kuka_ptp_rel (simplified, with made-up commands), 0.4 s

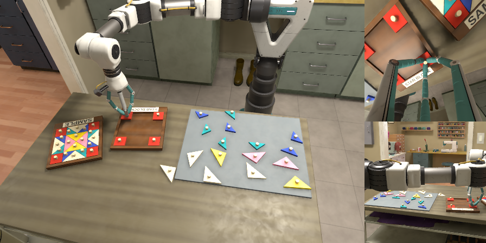R joints 103 80 -93 77 -90 94 -38, 505 -565 39, 0 0 -100, -82 -58 0, 7, tips 0 -10 198, 9 5 198, -9 5 198. Torso joints 288. Base. Camera 1143 -126 758, -65 -21 -73, -23 97 -7

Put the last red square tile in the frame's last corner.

PTP_REL {A1 -0.51, A2 0.18, A3 -0.08, A4 -0.07, A5 0.02, A6 -0.59, A7 -0.24}
GRIP(0.0)
